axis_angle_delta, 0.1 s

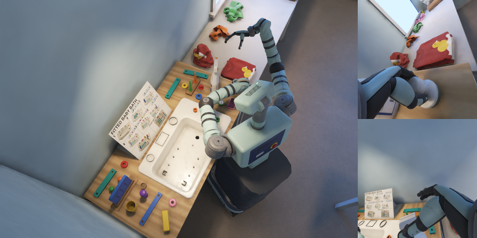R 550 -217 461, -30 83 -47, 94 35 0, 81, tips 12 -9 103, 18 88 104, 3 89 106. L 448 -214 120, 0 0 -100, -97 26 0, 20, tips 13 -22 104, 19 -56 104, 4 -54 105. Base. Camera -271 561 1597, 44 -18 -88, -51 -85 -8

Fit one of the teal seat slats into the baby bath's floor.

right position: 0.0 0.0 0.0; rotation: -0.36 -0.93 0.01 0.1; thumb: 0.0 0.0 0.0; index: 0.0 0.0 0.0; middle: 0.0 0.0 0.0
left position: 0.0 0.0 0.1; gripper: 2.2; thumb: 0.0 0.1 0.0; index: 0.0 -0.1 0.0; middle: 0.0 -0.1 0.0
base: 0.0 0.0 0.0
